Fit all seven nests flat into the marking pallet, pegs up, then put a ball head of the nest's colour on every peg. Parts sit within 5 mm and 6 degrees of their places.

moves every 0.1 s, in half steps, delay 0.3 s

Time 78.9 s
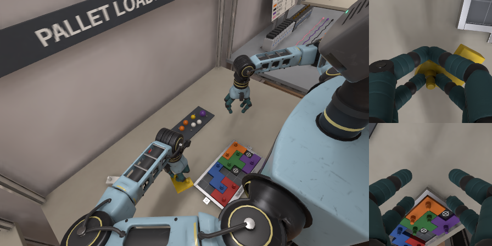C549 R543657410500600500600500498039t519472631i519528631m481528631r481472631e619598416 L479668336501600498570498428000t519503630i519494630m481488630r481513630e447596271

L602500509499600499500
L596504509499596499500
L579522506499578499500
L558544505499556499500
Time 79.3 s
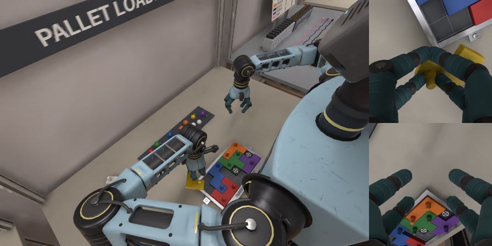C549 R543657410500600500600500498039t519472631i519528631m481528631r481472631e619598416 L496668338500600497519497402000t519503630i519494630m481488630r481513630e449597284

L534558500499532499500
L516558499
L506542497
L501522496
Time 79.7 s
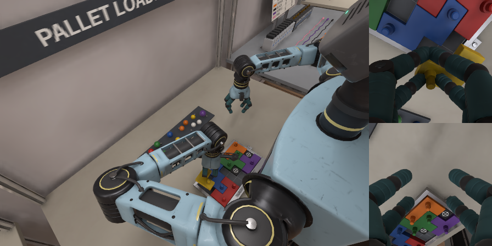C549 R543657410500600500600500498039t519472631i519528631m481528631r481472631e619598416 L509672339499600496476496403000t519503630i519494630m481488630r481513630e453600294

hold
hold
hold
hold
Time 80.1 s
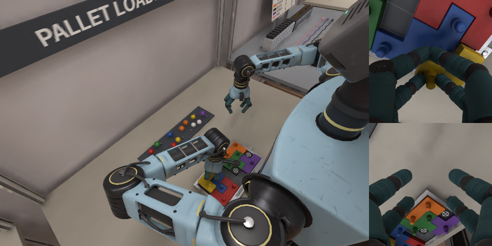C549 R543657410500600500600500498039t519472631i519528631m481528631r481472631e619598416 L510679339499600496472496404000t519503630i519494630m481488630r481513630e454602294

hold
R499498496 L499500496
R497498494 L496500496
hold
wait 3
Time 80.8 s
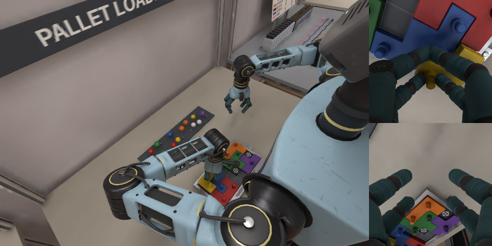C549 R543657409500600500600500498039t519472631i519528631m481528631r481472631e619598416 L509679339499600496473496404000t519503630i519494630m481488630r481513630e454602294

L500500497
L500502497
L497504497
L497508497
L499510496
L500512497
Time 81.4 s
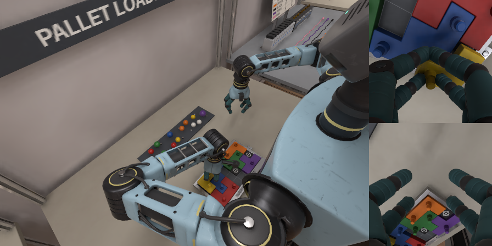C549 R543657409500600500600500498039t519472631i519528631m481528631r481472631e619598416 L509680339499600496473496404000t519503630i519494630m481488630r481513630e454603294

L501512499
L501512499
L500512497
L500512497
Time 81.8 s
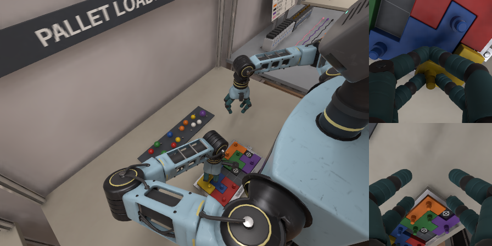C549 R543657409500600500600500498039t519472631i519528631m481528631r481472631e619598416 L509682339499600496473496404000t519503630i519494630m481488630r481513630e454603294

L500512497
L500512497
L500510497
L499508496
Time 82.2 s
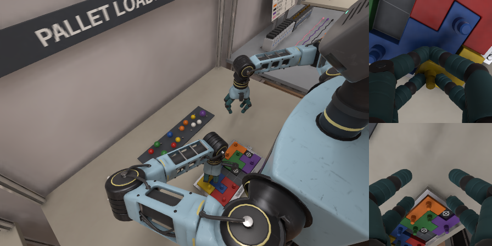C549 R543657409500600500600500498039t519472631i519528631m481528631r481472631e619598416 L509684339499600496473496404000t519503630i519494630m481487630r481512630e454604294

hold
hold
L500500497
hold
hold
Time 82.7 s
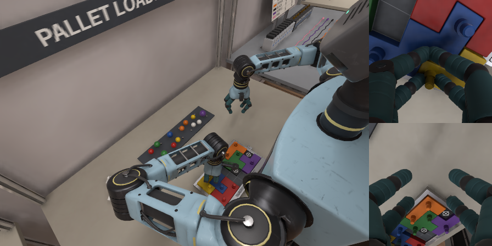C549 R543657409500600500600500498039t519472631i519528631m481528631r481472631e619598416 L509685339499600496472496404000t519503630i519494630m481487630r481512630e455605294

hold
hold
hold
Lt500480487i500531477m500534478r500466478
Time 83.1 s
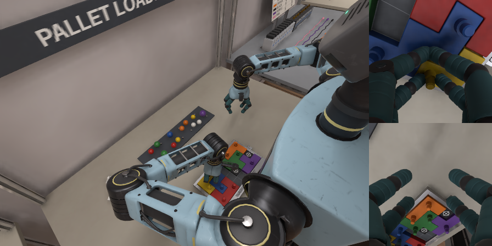C549 R543657409500600500600500498039t519472631i519528631m481528631r481472631e619598416 L509685339499600496473496404000t519503630i519494630m481487630r481512630e455605294

Lt500493494i500517489m500521489r500480489
Lt500510500i500495498m500501498r500499498
Lt500517502i500486501m500492501r500508501
Li500485502m500491501r500508501
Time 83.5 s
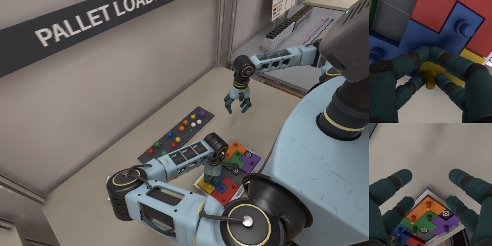C549 R543657409500600500600500498039t519472631i519528631m481528631r481472631e619598416 L509685339499600496473496404000t519504629i519494630m481487630r481513630e455605294

Lm500492501r500508501
Lm500496500r500504500
Lt500501500m500498500r500501500
L500490497m500501500
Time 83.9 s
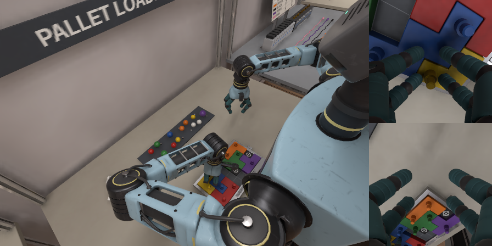C549 R543657409500600500600500498039t519472631i519528631m481528631r481472631e619598416 L509685339499600496473496404022t519520631i519482631m481480631r481520631e455605294

L499470496m500501500r500499500
L490444496500494500500t500499500r500499500
L470424496500480500500m500501500
L439424495503460500500
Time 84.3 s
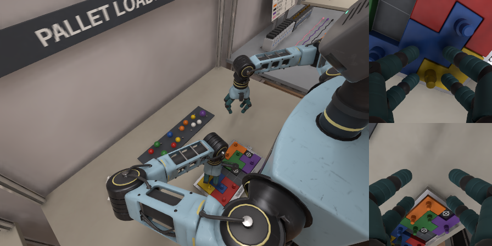C549 R543657409500600500600500498039t519472631i519528631m481528631r481472631e619598416 L509683339499600496473496404025t519521631i519480631m481479631r481521631e454604294

L401446494501434501500
L371472492500414500500
L353490491500402500500
L347496491501400501500
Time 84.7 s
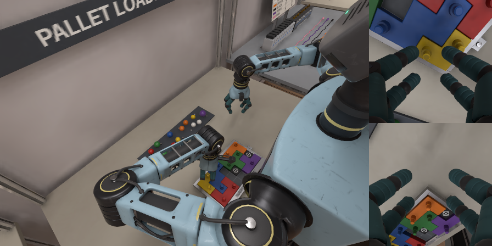C549 R543657409500600499600500498039t519472631i519528631m481528631r481472631e619598416 L501672339500600497491497400024t519520631i519480631m481480631r481520631e450598287

L347500491501398501500
L349500489501398501500
L349502489501398501500
L347504491501398504500
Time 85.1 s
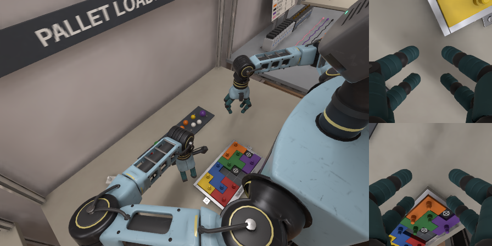C549 R543657409500600500600500498039t519472631i519528631m481528631r481472631e619598416 L477671338502600498545497411024t519520631i519480631m481480631r481520631e447596272

R500500497 L349508492501398504500
L349510492501398504500
L349512492500398503500
L349514492500398503500
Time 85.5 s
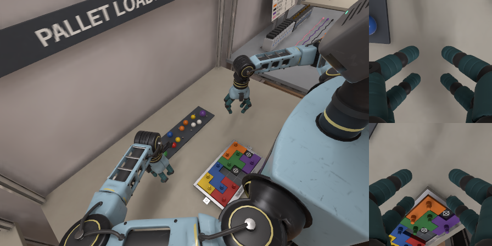C549 R543657409500600500600500498039t519472631i519528631m481528631r481472631e619598416 L452671338502600499587498451024t519520631i519480631m481480631r481520631e447595265

L350514494501398504500
L352516492500400506500
L356516494500402506500
L371514492499412504500
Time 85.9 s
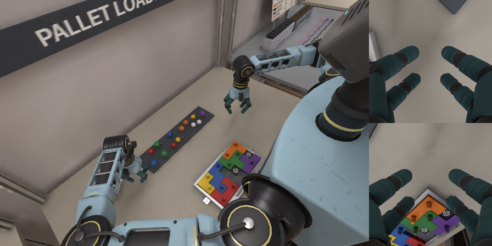C549 R543657409500600500600500498039t519472631i519528631m481528631r481472631e619598416 L427674337502600500600498507024t519520631i519480631m481480631r481520631e447597267

L397510495499430504500
L431506498500452506500
L465504498
L486500500501490504500
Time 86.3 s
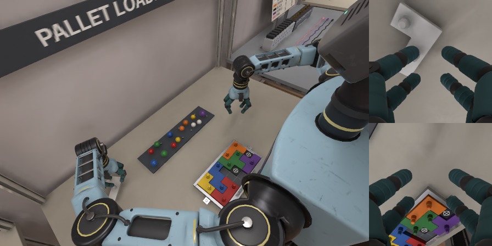C549 R542657409500600500600500498039t519472631i519528631m481528631r481472631e619598416 L405676336502600500584499555024t519520631i519480631m481480631r481520631e448600277

hold
hold
L503500500
hold
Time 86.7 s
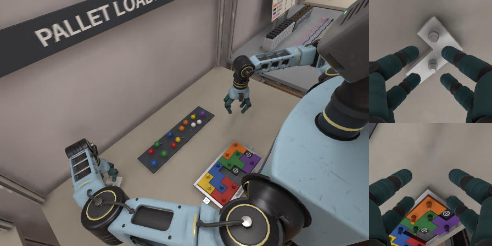C549 R543657409500600500600500498039t519472631i519528631m481528631r481472631e619598416 L400677336500600500577500564024t519520631i519480631m481480631r481520631e449600281

hold
L504498499
L507498499
hold
hold
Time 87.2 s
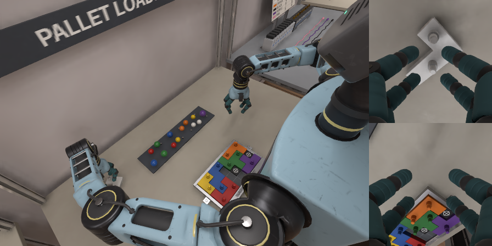C549 R543657409500600500600500498039t519472631i519528631m481528631r481472631e619598416 L400677337500600500577500564024t519520631i519480631m481480631r481520631e449600281

hold
L501500499
hold
hold
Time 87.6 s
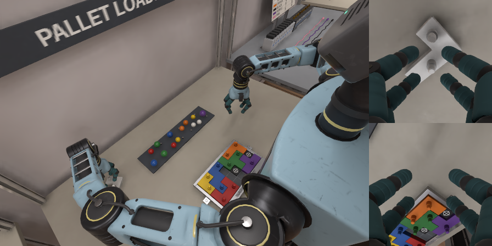C549 R543657409500600500600500498039t519472631i519528631m481528631r481472631e619598416 L400677337500600500577500564024t519520631i519480631m481480631r481520631e449600281

L503510500
L504524501500498500500
L504536501
L503542500
L503538500
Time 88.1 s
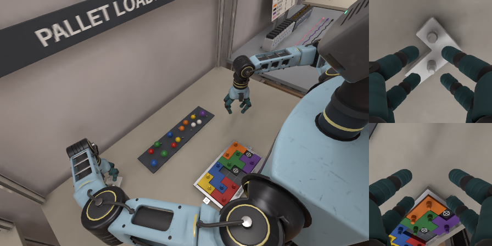C549 R543657409500600500600500498039t519472631i519528631m481528631r481472631e619598416 L400678337500600500577500564024t519520631i519480631m481480631r481520631e449601282

L503532497
L503520497
hold
hold
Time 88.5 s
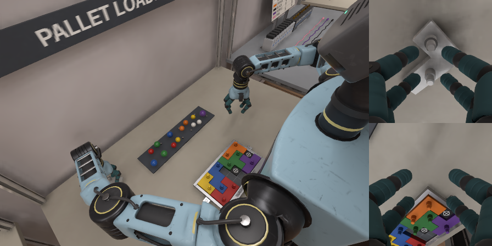C549 R543657409500600500600500498039t519472631i519528631m481528631r481472631e619598416 L400685337500600500577500564024t519520631i519480631m481480631r481520631e451604285

Lt500495500i500505500m500504500r500496500
Lt500494500r500495500
Li500505500m500505500
Lt500494500i500505500m500505500r500495500
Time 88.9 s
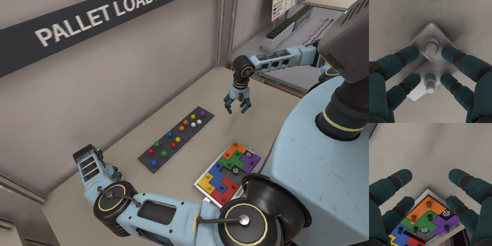C549 R543657409500600500600500498039t519472631i519528631m481528631r481472631e619598416 L400687337500600500577500564024t519520631i519480631m481480631r481520631e452605286

Lt500494500i500505500m500504500r500495500
Lt500494500i500505500m500504500r500495500
Lt500500499i500500499m500499500r500495500
Lt500496498i500505498m500503499r500497499
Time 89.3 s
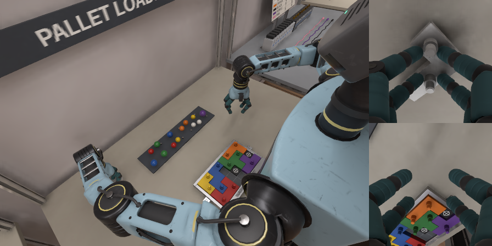C549 R543657409500600500600500498039t519472631i519528631m481528631r481472631e619598416 L400687337500600500577500564012t519513632i519485631m481485631r481515631e452605286

Lt500492496i500512495m500510496r500491496
Lt500488495i500518493m500517493r500486493
Lt500490496i500515494m500514494r500489495
Lm500513495
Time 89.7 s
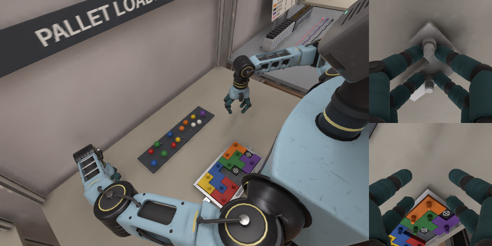C549 R543657409500600500600500498039t519472631i519528631m481528631r481472631e619598416 L400687337500600500577500564008t518510631i519486631m481487631r481511631e452605286

hold
hold
hold
L501496499
hold
hold
L503496497
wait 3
L503472497
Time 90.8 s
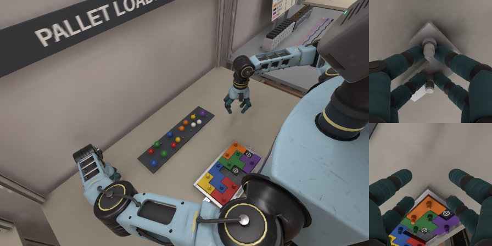C549 R543657409500600500600500498039t519472631i519528631m481528631r481472631e619598416 L400686337500600500577500564008t518510631i519487631m481487631r481512631e452605286

L504446499500502500500
L516416499500506500500
L535402499500516500500r500488494
L579416500500536500500t500490496i500516493m500515493r500486493e479450428
L623444502499556499500t500489495i500518492m500517492r500484492
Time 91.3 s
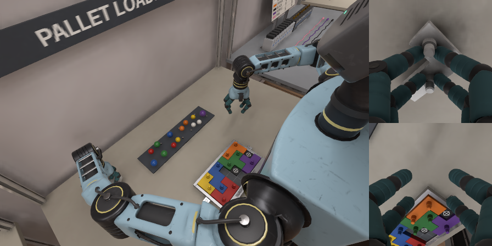C549 R542657409500600500600500498039t519472631i519528631m481528631r481472631e619598416 L400682337500600500577500564008t518510631i519487631m481487631r481512631e449602282

L656472504499572499500t500488495i500519491m500518492
L673488504500580497500
L677494505500582497500
L678498504499584496500
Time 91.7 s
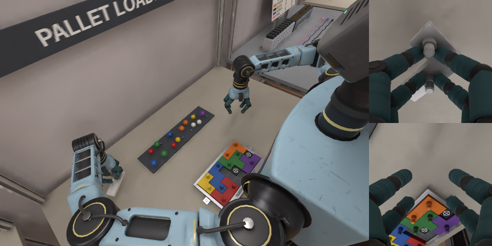C549 R543657409500600500600500498039t519472631i519528631m481528631r481472631e619598416 L413669338499600500589501546007t518510631i519487631m481487631r481511630e446595269

L678500504499584496500
L680500505499584496500
L680500505499584496500
L680500505500584497500e500506545
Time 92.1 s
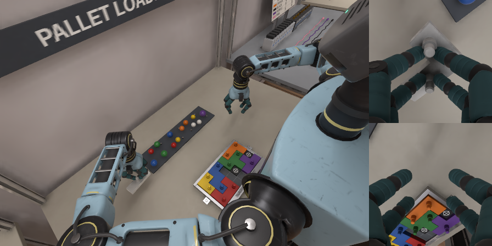C549 R543657409500600499600500498039t519472631i519528631m481528631r481472631e619598416 L441669338499600500600501502006t518510631i519487631m481487631r481511630e446594264

L678498506500584497500
L678498506500584497500
L678498504499584499500
L678500504499584499500
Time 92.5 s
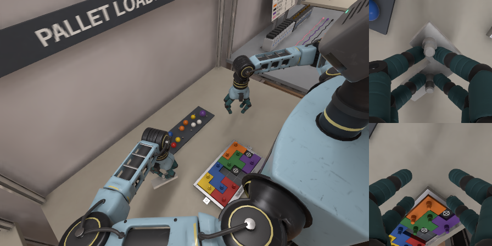C549 R543657409500600500600500498039t519472631i519528631m481528631r481472631e619598416 L470669339499600501590501456006t518509631i519487631m481487631r481511630e447595270

L678500504499584499500
L677500505500584497500
L674498505500582497500
L664502504500578497500
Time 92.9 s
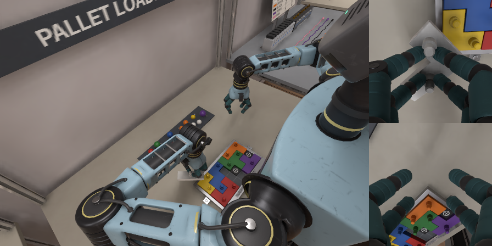C549 R543657409500600500600500498039t519472631i519528631m481528631r481472631e619598417 L499669340499600500560500420006t518509631i519488631m481487631r481511630e450598287

L636520501500564497500t501490496i499517492m499518492r499483492
L599538500500548497500
L558552499500528497500
L528556497
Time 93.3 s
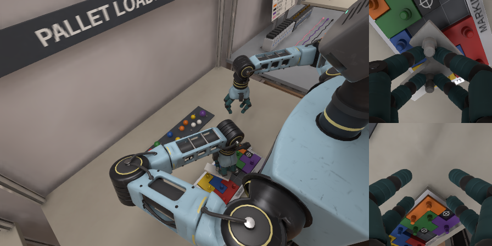C549 R543657409500600500600500498039t519472631i519528631m481528631r481472631e619598417 L526669341500600499519500402006t518509631i519488631m481487631r481511630e462602307

L508542497
hold
hold
hold
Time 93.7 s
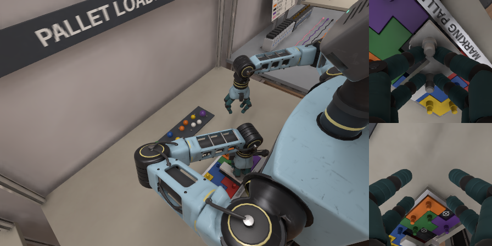C549 R543657409500600500600500498039t519472631i519528631m481528631r481472631e619598417 L536677341500600499502499400006t518510631i519488631m481487631r481511630e467607312

L500500497
hold
hold
hold
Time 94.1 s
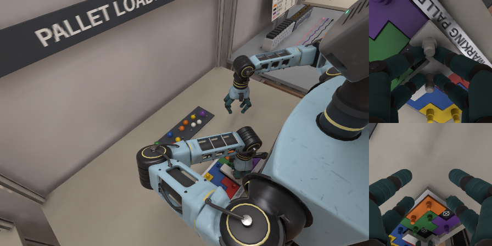C549 R543657409500600500600500498039t519472631i519528631m481528631r481472631e619598417 L536679341501600499502499400006t518510631i519488631m481487631r481511630e467607312

L497500497
hold
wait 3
L499500496500500503500i499517493m499518491r499483492
L497502494501500504500
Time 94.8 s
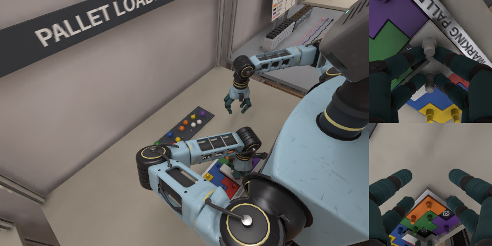C549 R543657409500600500600500498039t519472631i519528631m481528631r481472631e619598417 L536679341501600499502499400006t518510631i519488631m481487631r481511630e467607312

L496504496
L497508497
L500510497
L500512497
L500512497
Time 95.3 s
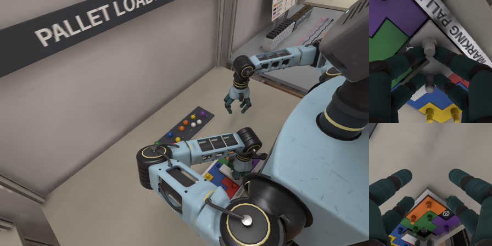C549 R543657409500600500600500498039t519472631i519528631m481528631r481472631e619598417 L535680341499600500502500400006t518510631i519488631m481487631r481511630e467607312

L500512497i499517492m499518491r499483492
L500512497i499517492m499518491r499483492
L500512497i499517492m499518491r499483492
L500512497t501490496i499517492m499518491r499483492
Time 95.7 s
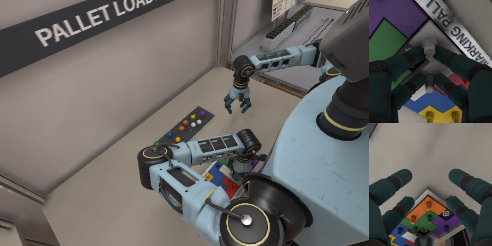C549 R543657409500600500600500498039t519472631i519528631m481528631r481472631e619598417 L535682341499600500502500400006t518510631i519488631m481487631r481511630e468608312

L500512497i499517492m499518491r499483492
Li499517492m499518491r499483492
Li499516493m499518492r499483492
Li499516493m499518491r499483492
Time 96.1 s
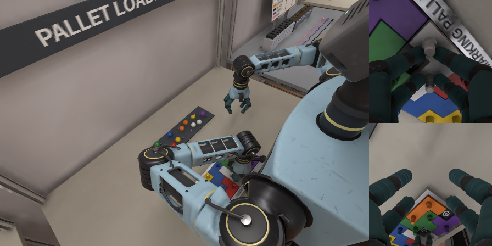C549 R543657409500600500600500498039t519472631i519528631m481528631r481472631e619598417 L535685341499600500502500400006t518510631i519488631m481487631r481512630e468609312

Li499516493m499518491r499483492
Li499516493m499518491r499483492
Li499516493m499518491r499483492
L500498497i499516493m499518491r499483492
Li499516493m499518491r499483492
Li499516493m499518491r499483492
Li499516493m499518491r499483492
L500500497t501494498i499510496m499511496r499489496
Lt500499499i500502499m500502499r500498499
Lt500502500i500498500m500498500r500502500
Lt500504500i500496500m500496500r500504500
Lt500509500i500493500m500493500r500508500
Lt500510500i500492500m500492500r500509500
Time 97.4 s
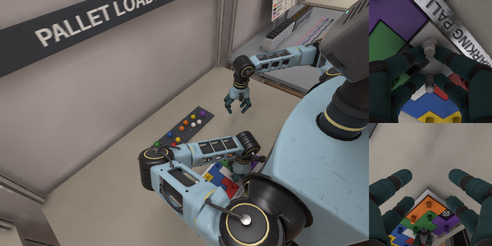C549 R543657409500600500600500498039t519472631i519528631m481528631r481472631e619598417 L535685341499600500502500400009t518511631i519486631m481485631r481513631e468609312

Lt500510500i500495500m500496500r500505500
Lt500505500i500498500m500499500r500501500
R494500497500504500500t500501500i500498500m500498500r500502500 L500492497t500501500m500501500
R476506496497512500500t500506499i500491498m500490498r500509498 L500474497t500497499i500503499m500503499r500497499
R449514497490528501500t500502500i500498500m500497500r500502500 L496450496500496500500i500504499m500503499r500497499
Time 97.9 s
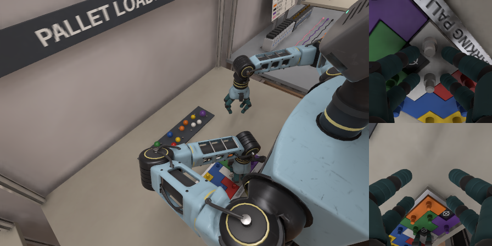C549 R543657409500600500600500498039t519472631i519528631m481528631r481472631e619598417 L535685341499600500502500400026t518522631i519479631m481479631r481521631e468609312

R414522495484546501500t500508499i500489498m500489498r500511498 L483424491500488500500t500501500i500500499m500499500r500501500
R387530497480560506500t500499501i500502501m500503501r500498501 L458416483500474500500t500506501i500493501m500494501r500507501
R366536495477570508500 L417428470500450500500t500508501i500490501m500491501r500510501
R357538495477576511500 L381448457500428500500
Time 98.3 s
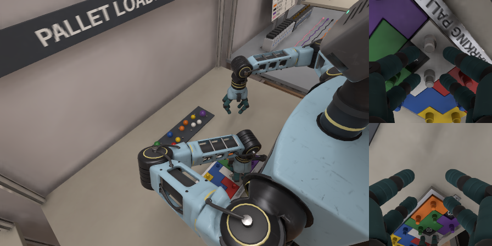C549 R538658409500600496599500489031t519476631i519523630m481523630r481476630e612602418 L535680341499600500503500400022t518520630i519482630m481481630r481518630e466606311

R354540492477580514500t500498500 L362464448500414500500
R354540492480582517500 L352470444500408500500r500502500
R354540492480582520500i500501500 L350474443499406501500
R356540494483580523500 L350474443499404501500
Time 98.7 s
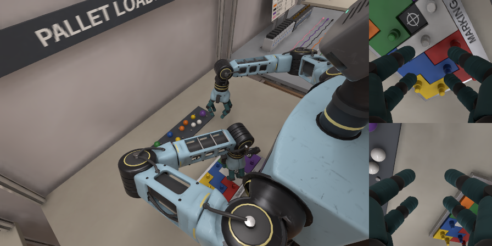C549 R516664409492599485588499452033t519475631i519524631m481524631r481475631e595610417 L521669337500600500531500405038t518528631i519473631m481473631r481527631e454600296

R361538494487578524500 L350474443499404501500
R377534495490570524500 L349474444499404501500
R402528495494556520500 L349474444499404501500
R434518495496540516500 L349476444499406501500
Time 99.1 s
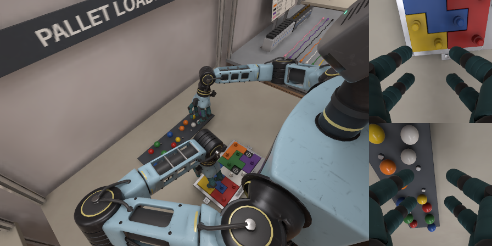C549 R492671409475595481558499418034t519474631i519525631m481525631r481475631e581617413 L497664328500600500575500434040t518528631i519472631m481472631r481528631e446594269

R463508497 L355476447499410501500
L369478453500418503500
R497500503 L397480461500434503500
L428486473500452503500
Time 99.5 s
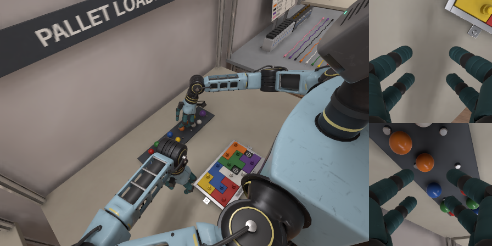C549 R476676408461591486531499405035t519474631i519525631m481525631r481475631e573620408 L472660320501600500598499481040t518528631i519472631m481472631r481528631e449590247

L459492484
hold
hold
L501498499
